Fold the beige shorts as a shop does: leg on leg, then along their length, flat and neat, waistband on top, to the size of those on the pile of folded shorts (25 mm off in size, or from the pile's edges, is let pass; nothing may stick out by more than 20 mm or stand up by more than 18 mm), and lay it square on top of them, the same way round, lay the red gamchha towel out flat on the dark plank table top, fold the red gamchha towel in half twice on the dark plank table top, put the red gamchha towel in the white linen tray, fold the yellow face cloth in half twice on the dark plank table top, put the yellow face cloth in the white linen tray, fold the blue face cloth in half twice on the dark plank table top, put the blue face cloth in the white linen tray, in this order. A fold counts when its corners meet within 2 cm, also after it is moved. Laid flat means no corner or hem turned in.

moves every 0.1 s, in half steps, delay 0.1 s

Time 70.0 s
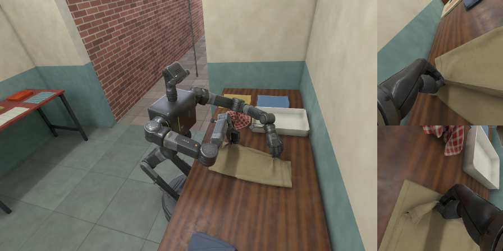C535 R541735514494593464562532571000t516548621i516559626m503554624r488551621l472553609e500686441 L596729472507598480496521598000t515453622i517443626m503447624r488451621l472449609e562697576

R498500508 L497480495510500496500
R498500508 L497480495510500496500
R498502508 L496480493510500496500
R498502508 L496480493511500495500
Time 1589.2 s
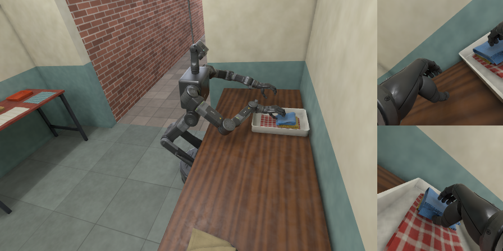C535 R642731573562577485573436477047t515516624i521578625m504577625r487578621l472581609e536712531 L642717631546587480418550527058t515490625i521416626m504416626r487416622l473414609e568699719

R509496495
R508496498
R504496499
hold
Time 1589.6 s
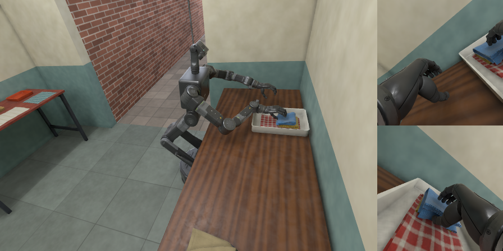C535 R644731573562577485573436477047t515516624i521578625m504577625r487578621l472581609e537711532 L642717630546587480418550527058t515490625i521416626m504416626r487416622l473414609e568699719

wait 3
Rt500501500i500499500m500499500r500499500l500499500
Rt500504500i500498500r500494500l500494500
R497500497t500501500i500499500r500499500l501500500
R495502497501500502500t500501500r500496500l500496500
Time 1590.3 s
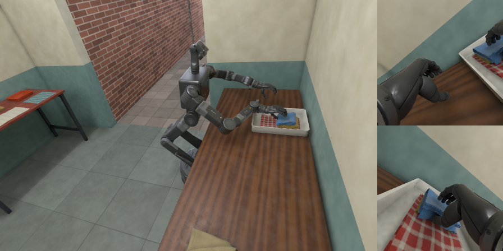C535 R645731573562577485573436477046t515516624i521577625m504577625r487577622l472579609e537711532 L642717630546587480418550527058t515490625i521416626m504416626r487416622l473414609e568699719

R496504499501500504500t500506500i500497500m500498500r500496500l500496500
R496504499501502504500t500503500m500497500r500498500l500498500
R496504499501502504500t500503500i500498500m500499500r500497500l500497500
R496504499502502506500t500501500m500499500r501500500l500500499
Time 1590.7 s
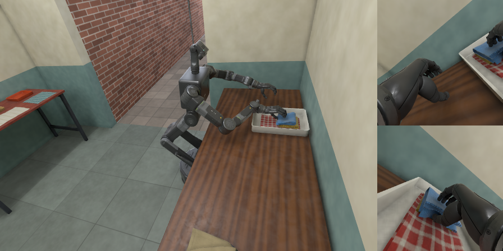C535 R644732573561578485574437476039t515520624i521574625m504575625r487572622l472575610e537711532 L642717630546587480418550527058t515490625i521416626m504416626r487416622l473414609e568699719

R496502499502500506500r500498500l500497500
R497500499502500506500t500506499i500497500m500498500r500497500l500497500
R497502499502500508500t500503500m500497500r500498500l500498500e506488498
R497502499503500510500t500502500i500496500m500495500
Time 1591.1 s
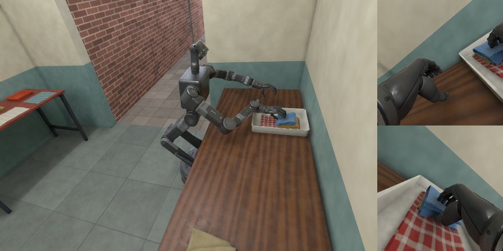C535 R644733573558580486576441475036t515522624i521573625m504574625r487570621l472572609e537711532 L642717631546587480418550527058t515490625i521416626m504416626r487416622l473414609e568699719

R497500499503500510500t500504500i500498500m500499500r500498500l500498500
R497502499502500508500t501510498i500495499m500498499r500497500l500497500
R498500501502500506500t501514497i500493499m500497499r500497500l500497500
R497498499501500504500m500496499r500497500l500497500
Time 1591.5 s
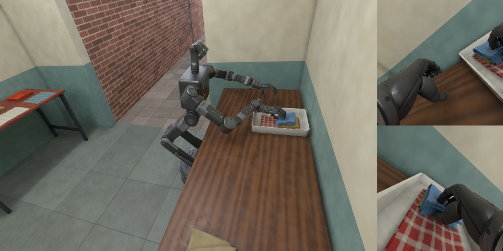C535 R644734573553584487580446474027t516528624i521569625m504571625r488568622l472569609e538709532 L642717631546587480418550527058t515490625i521416626m504416626r487416622l473414609e568699719

Rr500497500
R497498499t500501500r500497500l500497500
Rt499499501i500498500r500497500
Rt499498501i500499500m500499501
